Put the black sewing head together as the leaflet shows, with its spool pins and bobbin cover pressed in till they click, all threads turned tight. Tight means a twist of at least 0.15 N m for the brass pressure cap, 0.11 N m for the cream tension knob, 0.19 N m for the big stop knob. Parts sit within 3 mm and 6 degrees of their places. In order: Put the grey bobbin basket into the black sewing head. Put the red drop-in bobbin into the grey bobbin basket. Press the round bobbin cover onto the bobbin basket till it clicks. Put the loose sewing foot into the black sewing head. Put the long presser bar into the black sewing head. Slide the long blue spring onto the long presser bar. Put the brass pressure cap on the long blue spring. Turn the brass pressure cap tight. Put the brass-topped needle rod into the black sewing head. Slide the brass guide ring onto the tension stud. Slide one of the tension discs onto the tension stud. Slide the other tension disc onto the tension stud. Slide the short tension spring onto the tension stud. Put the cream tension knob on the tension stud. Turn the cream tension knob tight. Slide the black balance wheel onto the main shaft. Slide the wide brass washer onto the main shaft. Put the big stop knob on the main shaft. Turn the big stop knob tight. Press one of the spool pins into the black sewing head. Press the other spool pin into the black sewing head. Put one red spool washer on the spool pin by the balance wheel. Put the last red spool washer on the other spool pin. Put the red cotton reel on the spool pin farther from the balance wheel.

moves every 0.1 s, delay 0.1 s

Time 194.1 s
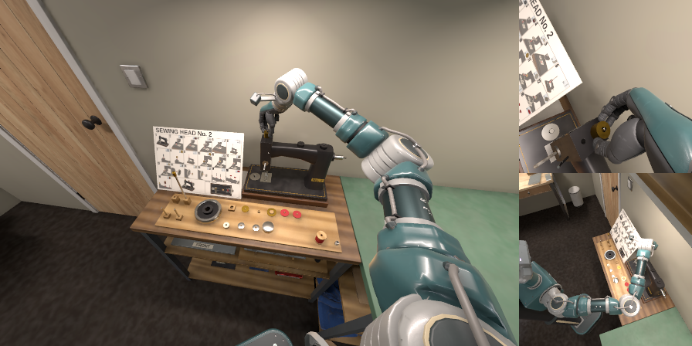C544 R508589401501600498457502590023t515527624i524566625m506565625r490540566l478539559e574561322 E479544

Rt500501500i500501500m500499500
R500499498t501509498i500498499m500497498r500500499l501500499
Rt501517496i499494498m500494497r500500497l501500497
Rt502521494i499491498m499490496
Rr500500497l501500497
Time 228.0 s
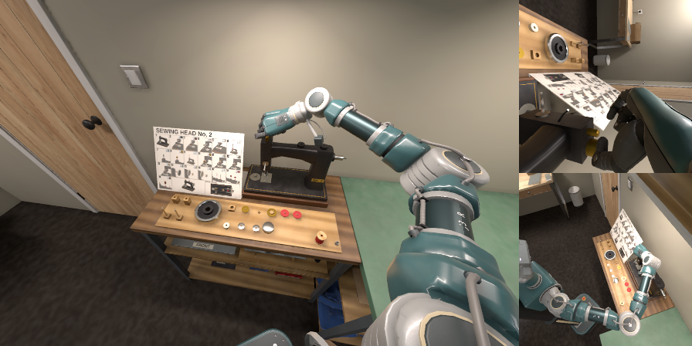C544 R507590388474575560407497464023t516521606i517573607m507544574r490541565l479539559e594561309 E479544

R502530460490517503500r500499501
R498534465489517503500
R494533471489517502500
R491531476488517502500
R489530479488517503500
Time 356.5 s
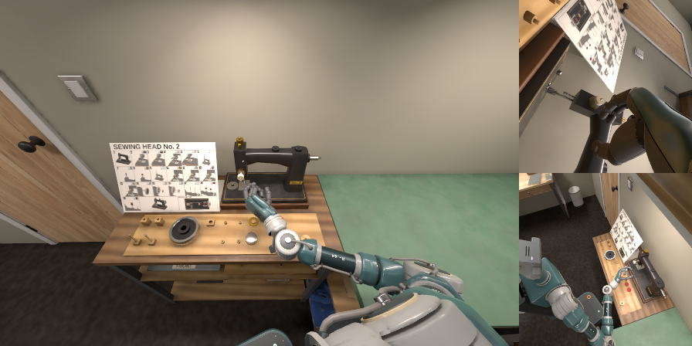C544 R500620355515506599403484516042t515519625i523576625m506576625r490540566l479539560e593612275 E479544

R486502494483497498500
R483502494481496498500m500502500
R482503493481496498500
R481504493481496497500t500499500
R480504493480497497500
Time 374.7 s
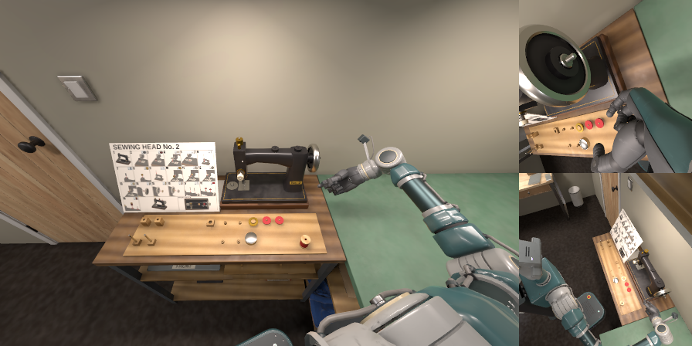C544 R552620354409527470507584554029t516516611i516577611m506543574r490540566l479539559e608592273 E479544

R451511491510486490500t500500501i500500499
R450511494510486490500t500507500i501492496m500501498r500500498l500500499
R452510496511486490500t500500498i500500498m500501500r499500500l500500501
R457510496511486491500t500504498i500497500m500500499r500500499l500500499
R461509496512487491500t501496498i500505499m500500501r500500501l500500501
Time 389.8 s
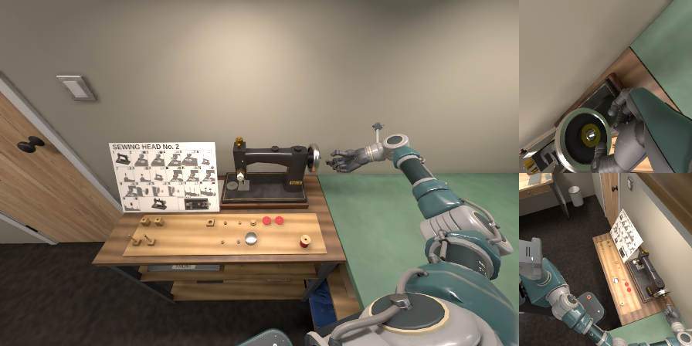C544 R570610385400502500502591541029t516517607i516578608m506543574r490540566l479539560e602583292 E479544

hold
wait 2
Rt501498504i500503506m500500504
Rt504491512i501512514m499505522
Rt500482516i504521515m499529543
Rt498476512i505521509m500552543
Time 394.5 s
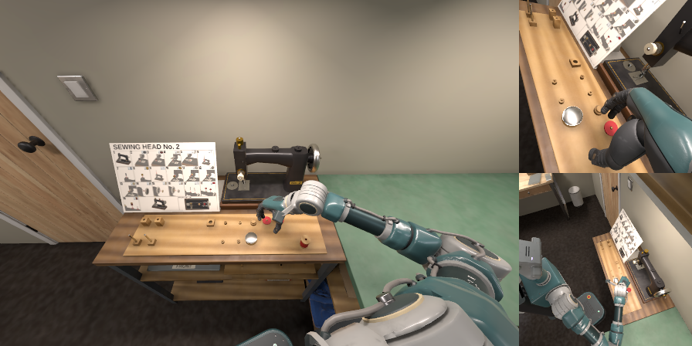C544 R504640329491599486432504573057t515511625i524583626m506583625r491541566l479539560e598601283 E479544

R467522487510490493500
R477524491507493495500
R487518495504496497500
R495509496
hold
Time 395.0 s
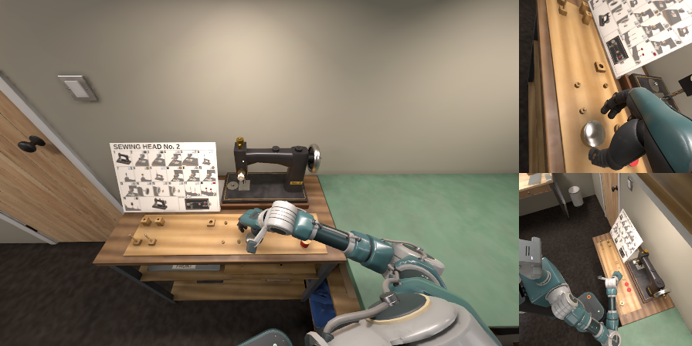C544 R492650325502600499423502564057t515511625i524583626m506583625r491541566l479539560e588612284 E479544

hold
hold
hold
R499499500
R499500500
R500500500
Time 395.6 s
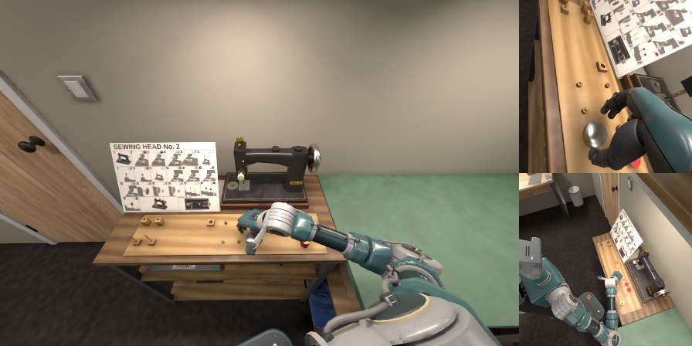C544 R492650325501600499423502564057t515511625i524583626m506583625r491541566l479539560e588612284 E479544

hold
hold
hold
R499506500
R499513500t500505500i500498500m500498500l500500499
R499515499t500501500
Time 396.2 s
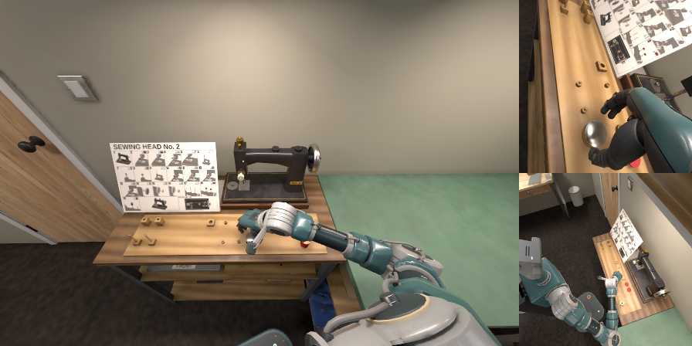C544 R492652325501600499423502564057t515511625i524583626m506583625r491541566l479539560e588612284 E479544

R499511499t500504500i500498500m500498500
R500507499t500501500i500498500m500498500
R500504499t500504500i500495500m500495500
Rt500504500i500495500m500495500
R499500499t500504500i500495500m500495500
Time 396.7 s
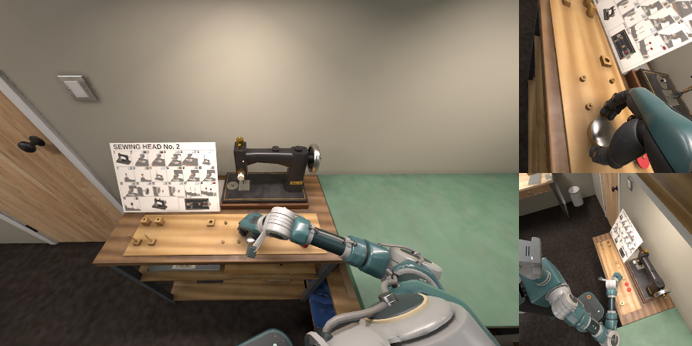C544 R492656325501600499423502564047t515516625i524578626m506578625r491541566l479539559e588613282 E479544

Rt500504500i500494500m500495500
Rt500504500i500494500m500495500
Rt500499500i500494500m501500500
Rt500505499i500498499m500498499
Rt501512498i499496499m500496499r499500498l500500498
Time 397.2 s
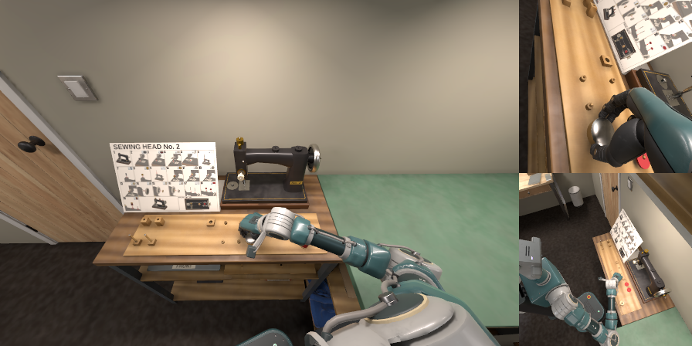C544 R492656325501600499423502564041t515517625i524572626m507574626r491541566l479539559e588613282 E479544

Rt501516497i499495498m500494498r499500497l501500497
hold
Rt501515497i499492498m500492498r500500497l501501497
Ri499492499r500500497
Rt501515497l500500498
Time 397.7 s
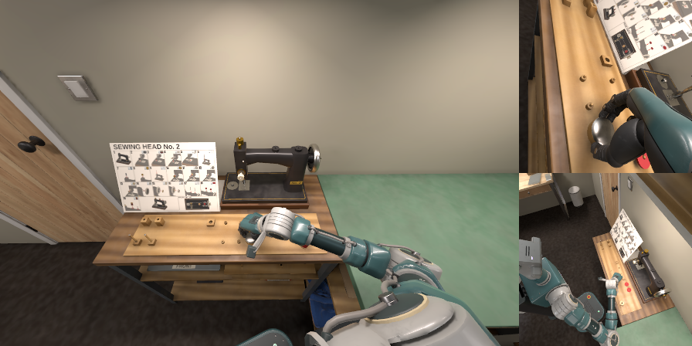C544 R492657325501600499423502564038t515519624i524572625m507574625r490541562l479540555e588613282 E479544

R499496499t501516497r500501497l500500498
R501491500500501500500l500501498
R507484502498502501500i499492498r500501497l500501498
R517480506495504502500t500517497m499492498r500501497l500501498
R531481511491507504500
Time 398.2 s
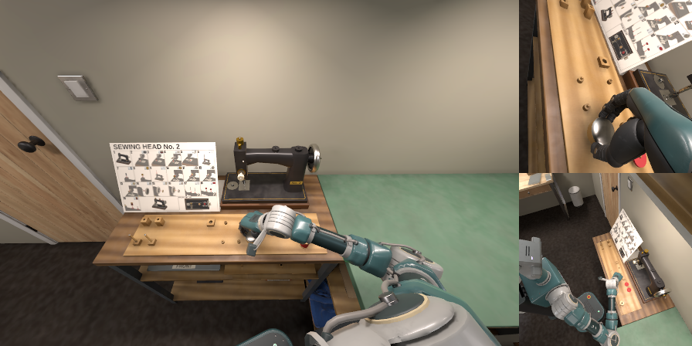C544 R494652326500600497424502565038t515519624i524572625m507573625r490542558l478541552e591610283 E479544

R542485516488509505500
R549489519486511505500
R550491520485512506500
R549491521485512506500
R548491521485512506500
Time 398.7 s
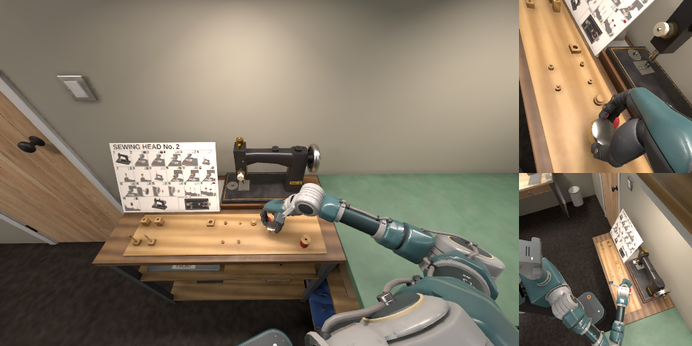C544 R516646334489596475437512576038t515520624i523572625m506574625r490542556l478541551e606590281 E479544

R545491521485513507500
R543491520485513507500
R539490519486513507500
R537489519487513508500
R534489519487513508500
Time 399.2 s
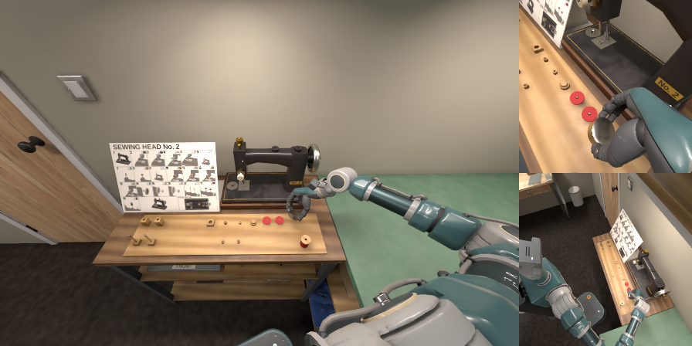C544 R538641344469585456453526584038t514520624i523572625m506574625r490542556l478541551e611578279 E479544

R532489519487513508500
R529489518487513509500
R527488518487514509500
R525487518487514509500
R523487518488514508500
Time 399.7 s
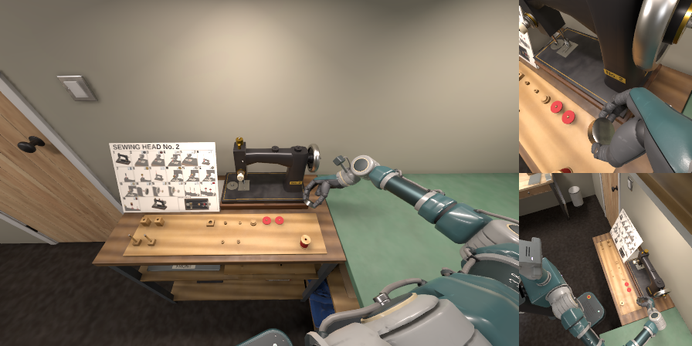C544 R553635354445567449468540586038t514520624i523572625m506574625r490542556l478541551e610580280 E479544

R521488517488514509500
R520487517488514509500
R518486516489514509500
R516486516489514509500
R514486516489514509500t503516497m500491498r500501499l500501500
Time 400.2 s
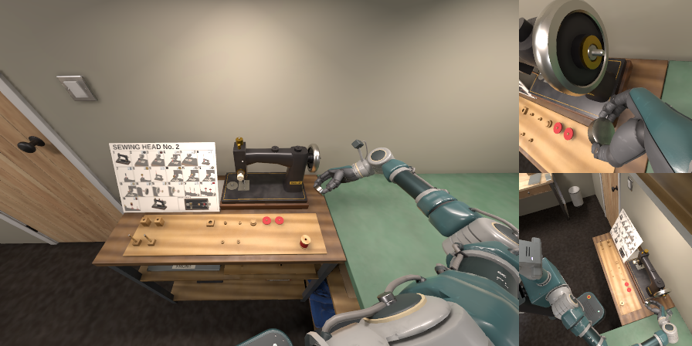C544 R562628364424546454482553583038t514520624i523572625m506574625r490542556l478541551e607583284 E479544

R512485516489515509500
R512485516489515509500
R512484515490515509500
R511485515490514510500
R510485515489514510500
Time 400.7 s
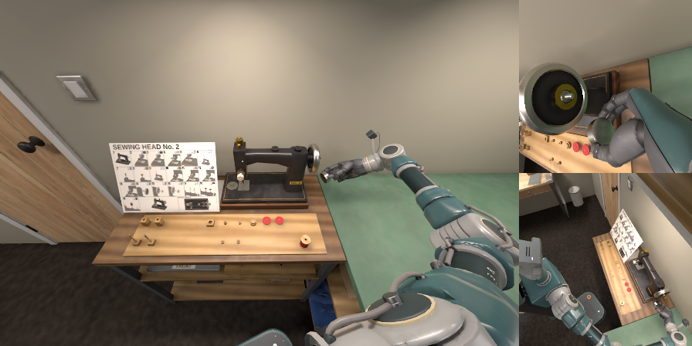C544 R569620374408525470494567574038t516520625i523572625m506573625r490543556l478542551e604584288 E479544

R509486515489514509500t500517496
R507485514490514509500
R504486512490514508500
R501486511491513508500
R493489509493510506500
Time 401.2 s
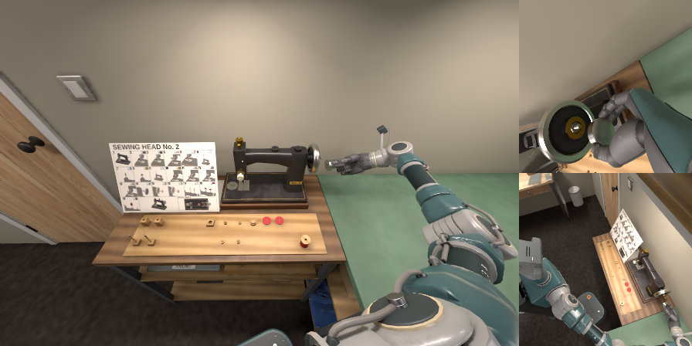C544 R572613383401505491499579561038t515520624i523572625m506574626r490543556l478542551e603584289 E479544

R486492506495507505500
R488495502
R495497499
hold
hold
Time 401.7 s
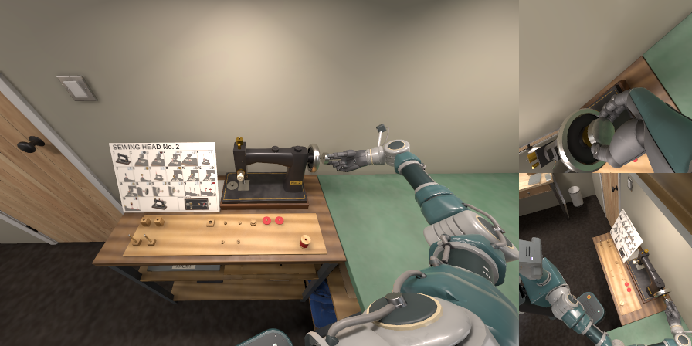C544 R569610386400499499499583556038t515520624i523572625m506574626r490543556l478542551e603584289 E479544

hold
hold
R498499497
hold
R499498497
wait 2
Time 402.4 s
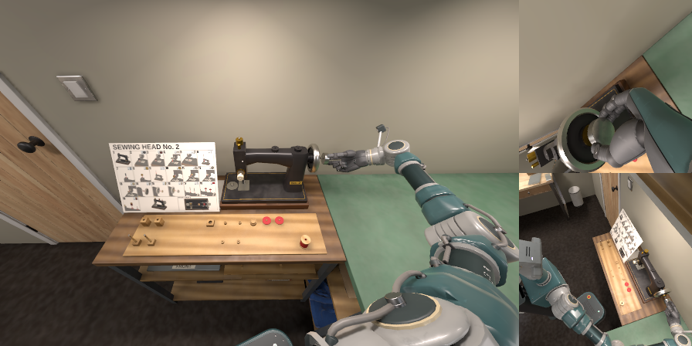C544 R568610386400499499499583556038t515520624i523572625m506574626r490543556l478542551e604584289 E479544

R496498498500500498500
R493497499500499497500
R491497499500499497500
R490498498
R491499498
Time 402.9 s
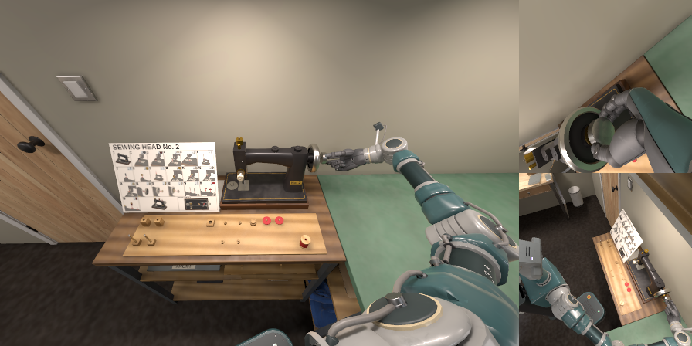C544 R566610386400503498501583556038t515520624i523572625m506574626r490543556l478542551e604584289 E479544

R492499498498500500500
R495499498489500500500t502516497m501491497
R497499498478500500500
R498500499467500500500
R498501499460500500500
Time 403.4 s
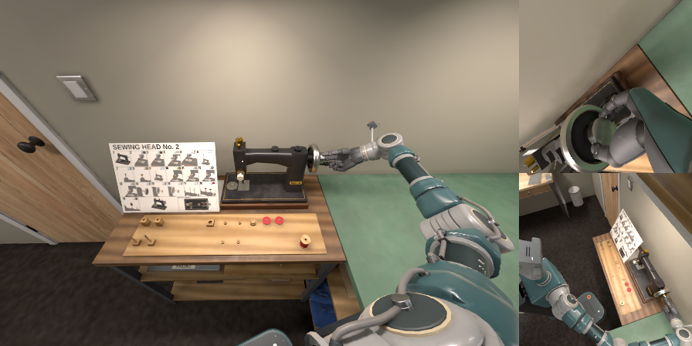C544 R564610386400502498501595531038t515520624i524572625m507574625r490543556l478542551e600582295 E479544

R498501499461500500500
R498500498469500500500
R498500497482500500500
R498499497
hold
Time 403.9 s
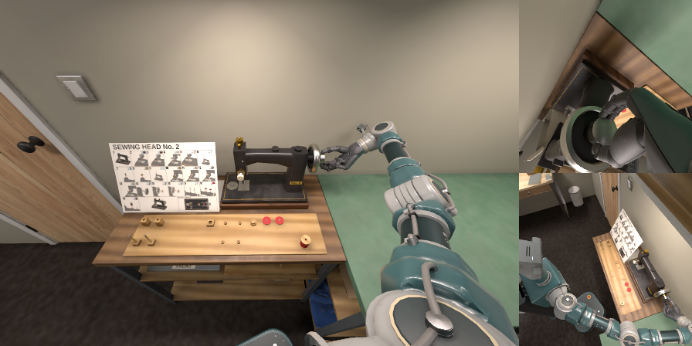C544 R564610386400501498501599487038t514520624i524571625m507574625r490543556l478542551e588578309 E479544

hold
R499500497497500500500t502508499i499496500m500495499
R499500497497501500500t499500500i500499500m500499500
R499500497508501500500t499499500i500501500m500501500
R499499497523501500500t500499500i500502500m500502500e529509470
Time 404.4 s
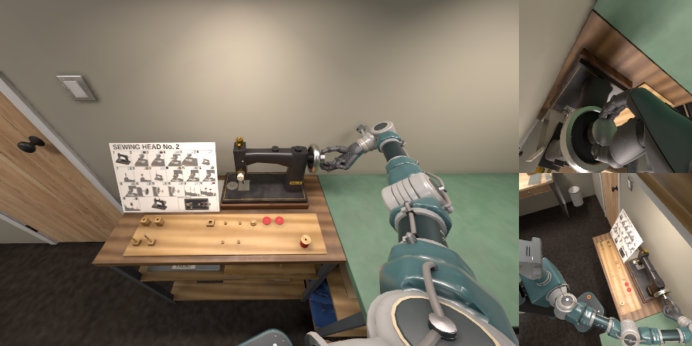C544 R564610386400500498501599489041t513517624i524572625m507574625r490543556l478542551e589579308 E479544

R500498496537501501500t500499500i500503500m500503500
R500498496546501501500t500498500i500503500m500503500
R499498497551501501500t500497500i500504500m500503500
R499498498552500500500t500498500r500499501l500499501
R499498498553501500500t501499500i500503500r500499502l501498504
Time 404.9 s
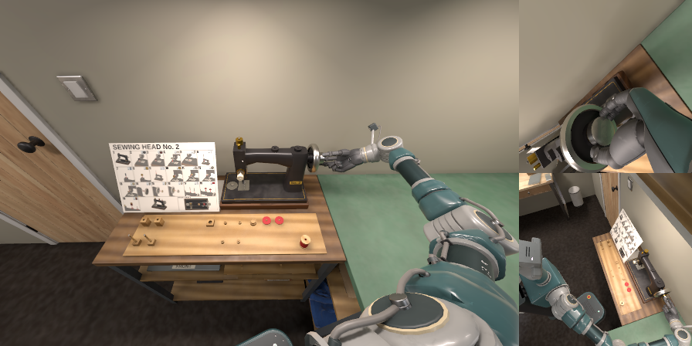C544 R563610386400500498499579562049t514514625i524577625m507578625r490543556l478542551e605584287 E479544

R500499498553501500500t501501500r500498506l500499503e495537477
R501500497553501501500m499500500r500499504l501498505
R501499497553501501500l500500503
R500500497553500501500r500498503l500500503
R499499498552500500500t501503500i500498500m500498500r500499505l501499503e457531523
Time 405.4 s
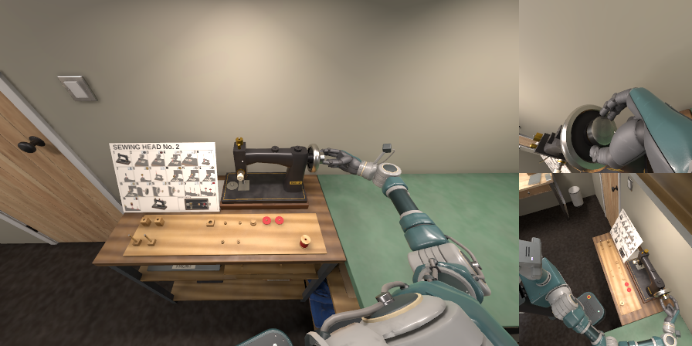C544 R564610385400501499499497600049t514515625i524579625m506579625r490540562l478540557e594606282 E479544

R498500498545500500500t501505500i500495500m500495500
R498499498536500500500t500505500i500495500m500495500
R499499497522500500500t500505500i500495500m500495500
Rt500499500i500498500m500500499
R499499497502500500500t500507499i500497500m500497499
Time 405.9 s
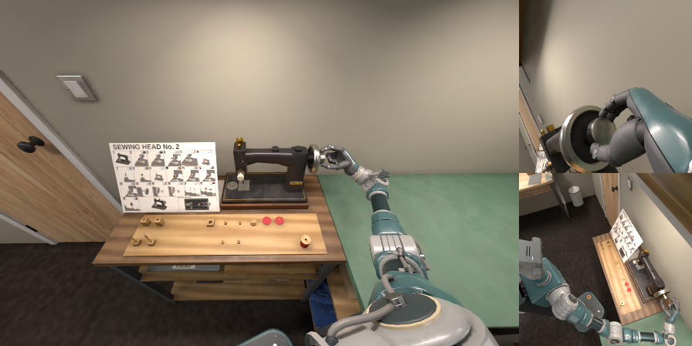C544 R564610385400501499499447585041t516519625i524574626m506575626r490540566l479539559e582610292 E479544

R499499498499500500500t500515497i499493499m500493498r500500497l500500498
R499499498489500500500t501521495i499490498m500489497l501500497
R499499498477500499500r500500497
R499499499464500499500t501521495i499489498m500488497r500500497l501501497e530492474
R499499499454500500500r500500497
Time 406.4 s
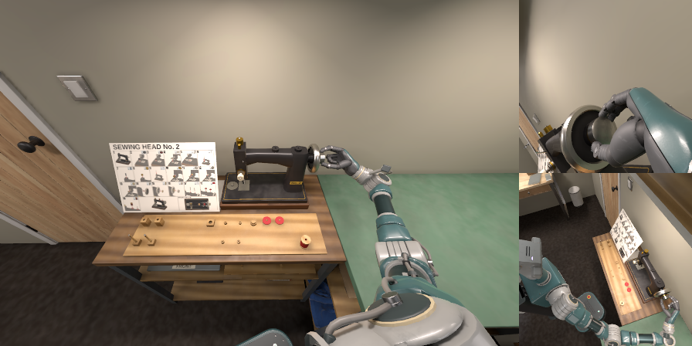C544 R564610385400501499499474596038t515521624i524573625m507574625r490540562l480539556e589610285 E479544

R499499499449500500500t502521495r500500497l500500498
R498500499448500500500r500500497l500500498
R498500499449500499500e530448506
R498500499449500499500
R498500499448499499500r499501499l500501498
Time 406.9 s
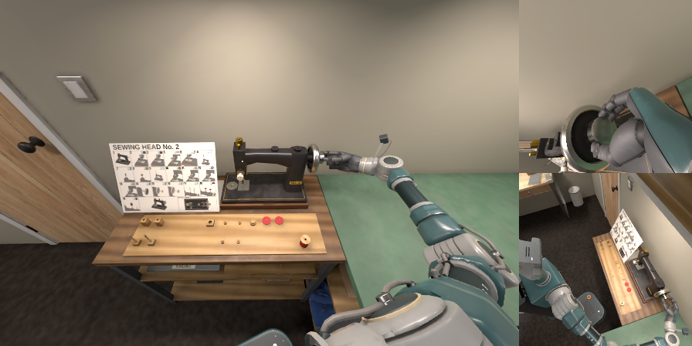C544 R563610386400500499499559581038t516521624i525572626m507574625r491540558l479540553e605588283 E479544

R498500499448500500500
R498501499448500499500
R498501498449500499500t501518496i498492498m499491498r500501499
R498500498456499500500t500507499i499497499m500497499
R498500498466499500500t500501500i500501500m500501500r500499500
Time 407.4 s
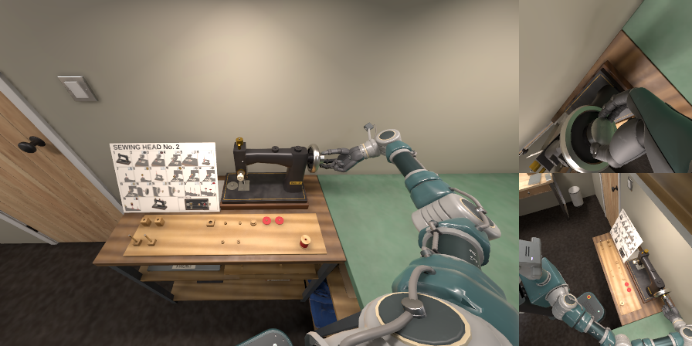C544 R564610386400500500500600506039t515519624i524571625m506573625r490541557l479541551e596580301 E479544

R498499498490499500500t501500500i501502500m500502500r500499501l500500501
R497498498515500500500t501500500i501503500m500503500
R499498496535500501500t501499500i500503500m500503500
R499498496546500501500t499497500i500506500m500505500r500500501
R499498497551500500500i499505500m500503500r500500502l501498502e527507460
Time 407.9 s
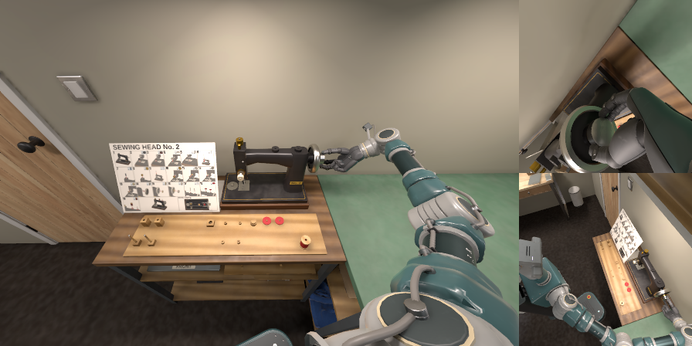C544 R564611385400500499500595532046t516516625i525576625m507578625r490540558l478540552e601582294 E479544

R498497499552500500500r500501505l501498503
R499497499553500501500t499500500l500499505
R500498499552501501500r500499503l500500504
R501499498552501501500r500499503
R501499497552501501500r500500502l501500502
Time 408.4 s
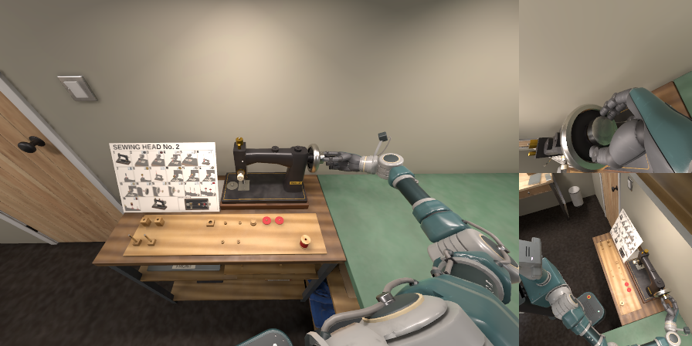C544 R564610385400501498499532595050t515515625i524579625m507579625r490539564l479539558e602596281 E479544

R500500497552501501500r500500502
R499499498551501501500t500502500i500498500m500498500r500501502l500500501e458531522
R498499498544500500500t500505500i500495500m500495500
R498499498536500500500m500495500
R499499498522500500500t500505500i500495500m500495500
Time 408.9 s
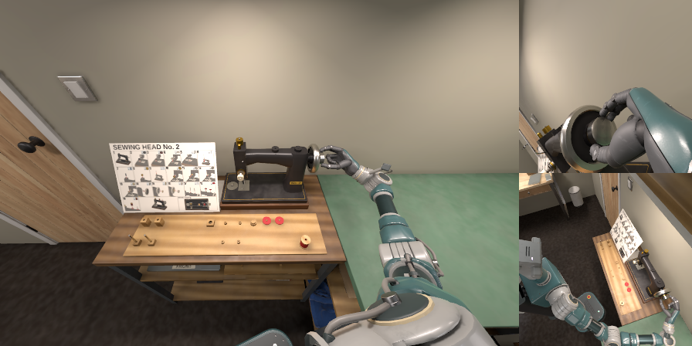C544 R564610385400501499499454589042t515518625i524575625m507576625r490540566l479539559e584610290 E479544

Rt500500499i500495500m499500500
Ri500495500m500501500
R499499497498500500500t500508499i500498500m500496499r500500499
R499499498489500500500t501517498i499494499m500492498r500500497l501501498
R499499498477500500500t501523496i499491498m500489497
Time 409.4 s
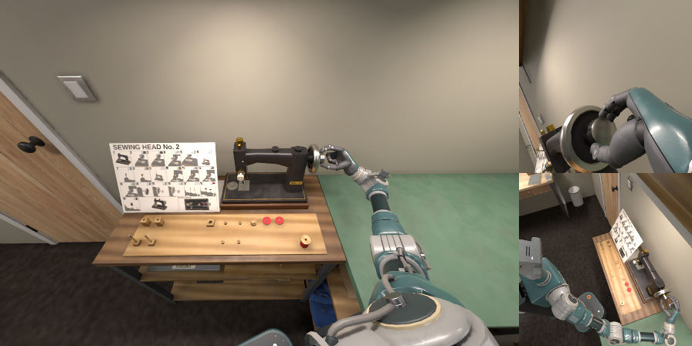C544 R564610385400501499499452588039t515520624i524573626m506574625r490541565l479539559e584610290 E479544

R499499498464500499500t502521495i499490498r500500497l501500497
R499499499454500500500t502521495i499488498m500487497r500500497l500500497e539479476
R499499499449500500500r500500497
R498500499448500500500i498489497r500500497l500500498
R498500499449500499500m499487496r500500497l500501498
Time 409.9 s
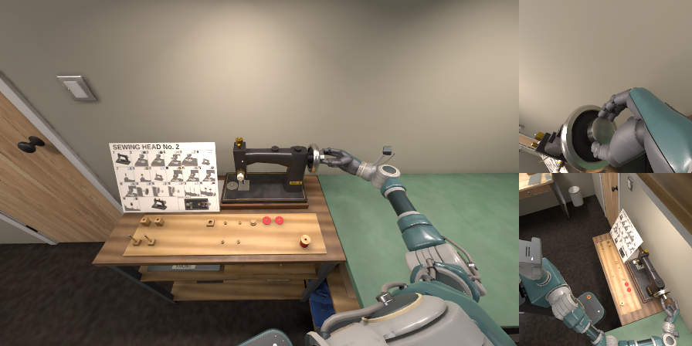C544 R564610385400500499499527596038t515521624i525572626m507574626r490540561l479539555e601598280 E479544

R498500499449499499500
R498500499448499499500r500501497l500501498
R498500499448500499500
R498501498448500499500
R498501498449500499500t501518496i499492499m499491498l500501499
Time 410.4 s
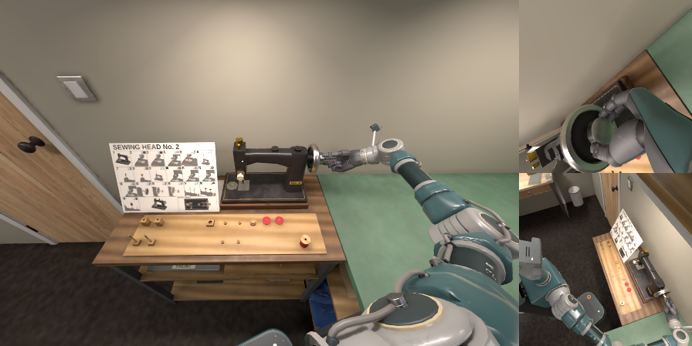C544 R564610386400500499500592538038t516520625i524572625m506573625r491541557l479541552e602581293 E479544

R498500498456500499500t500507499i500497499m500497499l500501500
R498500498466500500500t500501500i500501500m500501500r500500501l500500501
R498499498490500500500t501500500i500502500m500502500l500499501
R498499498515499500500t501500500i500503500m500502500
R499498496535499500500t500499500i500503500m500503500
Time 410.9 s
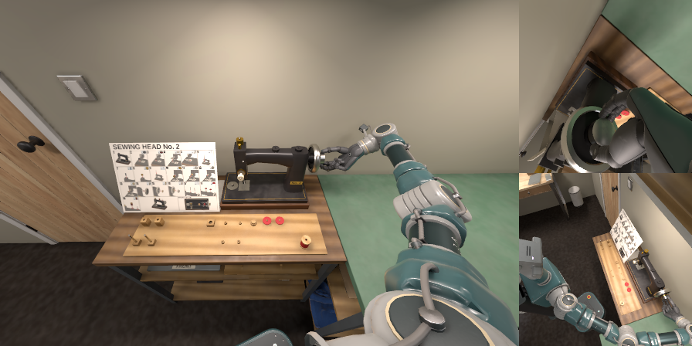C544 R564610386400500499500600503042t517517625i524574625m506575625r491541558l478541552e595580302 E479544

R499498496546500501500t499497500i500504500m500504500e533504459
R499497497551500501500e528505459
R499497499552501501500i500502500r500499501l501500501
R499498499553501501500r500500503l500500503
R499499498552501501500t499500500i500501500r500500504
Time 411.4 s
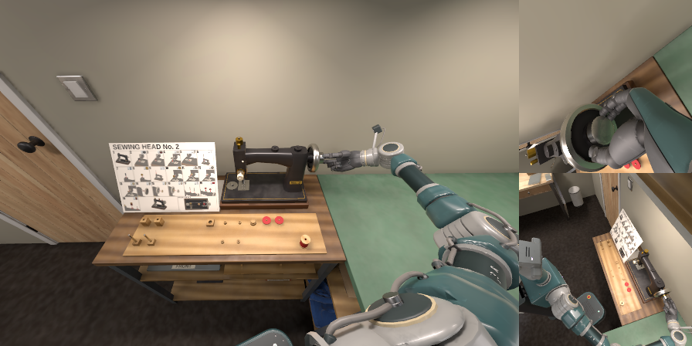C544 R563610385400500498499564577049t516514625i524578625m506579625r491541559l478540554e606585284 E479544

R501499498552501500500r500500503l500500503
R501498498552501500500l500500503
R500499498552501501500r499500502l500500502
R499499498551500501500t500503500i499498501m500498500r499500504l501499503
R498500498544500500500t500505500i499495501m500495500
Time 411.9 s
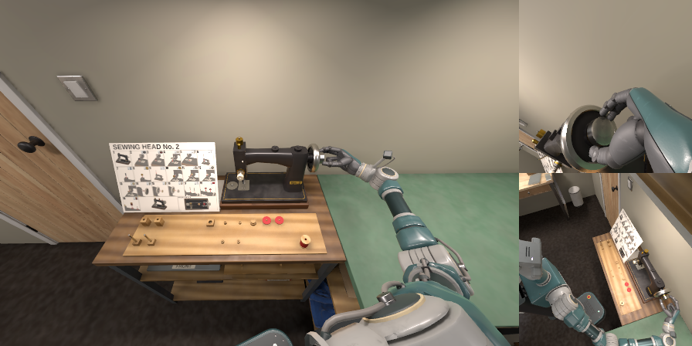C544 R564610385400501499499479598048t515515625i524578625m506578625r490541564l478540558e590609284 E479544

R498499498536500500500t500505500i500495500m500495500
R499499497521500500500t500505500i500494500m500495500
R499498497509500500500t500501500i500498500m500499500
Rt500509498i499495499m500497499r500500499l500500499
Rt500516497i499491498m500493498r500500497l500500497
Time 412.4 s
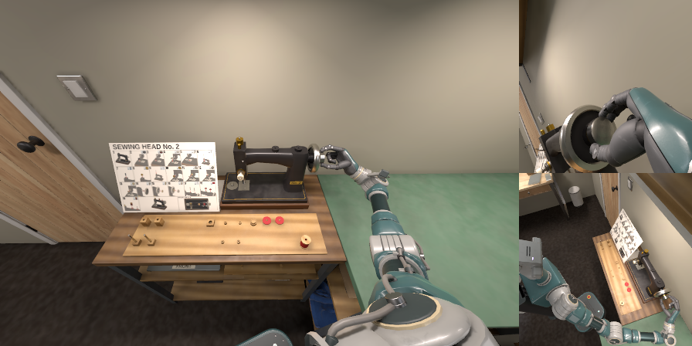C544 R564610385400501499499447585041t516519625i524574626m506575626r490540566l479539560e582610292 E479544

R499499498498500500500t501521495i499488497m500490497
R499499498489500500500m500490497r500500497l501500497
R500499498477500500500t501521495i499488498m500489497r500500497
R500499498464500500500l501501498
R500499499454500500500t503521495r500500497l500501498
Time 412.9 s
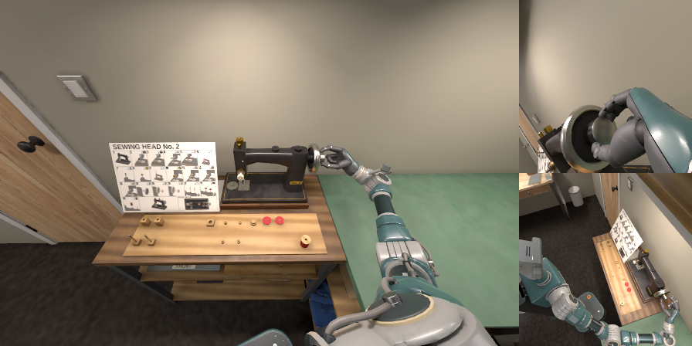C544 R564609385400500499499474596038t514520624i524573626m507574625r490540561l479540555e589610285 E479544

R499499499449500499500
R498500499448500499500i498488497r500501497l500500498
R498500499448500499500
R498500499448500500500r500501498l500501498
R499500499448499499500
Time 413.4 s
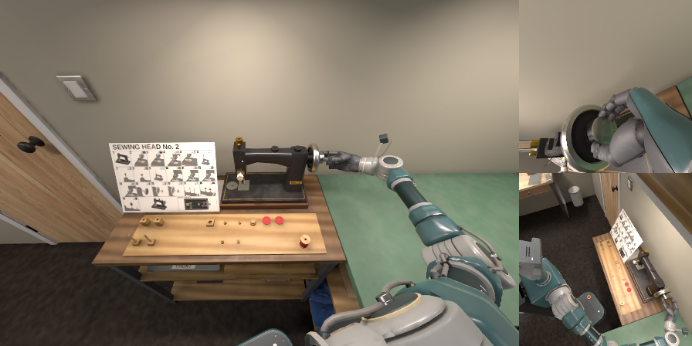C544 R563610386400500499499559581038t515520624i524572626m507574625r490541557l478541552e604590283 E479544

R499500499448499499500
R499500499449500499500r500501499l500501499
R499500498450500499500t502518496i499491498m499492497
R499500498456500499500t501507499i500497499m500497499
R498500498466500500500t501500500i500501500m500501500r500499501l500499501
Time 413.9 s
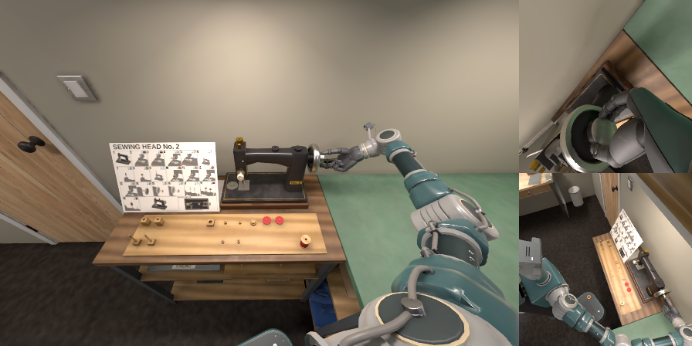C544 R564610386400500499500600507039t515519624i524572625m506573625r490542556l478542551e596580301 E479544

R498500498490500500500t501500500i500502500m500502500
R498499498514500500500t501499500i500503500m500502500
R500499496535500500500t500498500i500503500m500502500
R500498496546500501500t499497500i500505500m500504500r500500501e531507459
R499498497551500500500r500500502l501499504
